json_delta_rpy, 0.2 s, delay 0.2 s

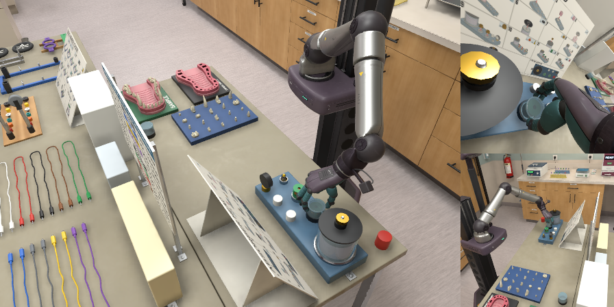R 356 527 91, 0 0 -100, 94 -34 0, 47, tips 15 15 124, 24 77 126, 6 78 125, -10 40 66, -22 39 59. Base. Camera 792 1080 923, -23 -70 -67, -94 35 -5

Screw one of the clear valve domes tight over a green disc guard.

{"arm": {"position": {"x": 0.2, "y": 0.5, "z": -0.2}, "rotation": {"roll": 0.0, "pitch": -0.1, "yaw": -16.0}, "grip": 0.30, "thumb": {"thumb_x": 0.8, "thumb_y": 2.3, "thumb_z": -0.8}, "index": {"index_x": 0.1, "index_y": -3.1, "index_z": -0.6}, "middle": {"middle_x": -0.9, "middle_y": -3.4, "middle_z": -0.5}, "ring": {"ring_x": 0.0, "ring_y": 0.0, "ring_z": -2.7}, "little": {"little_x": 0.2, "little_y": 1.0, "little_z": -1.5}}}
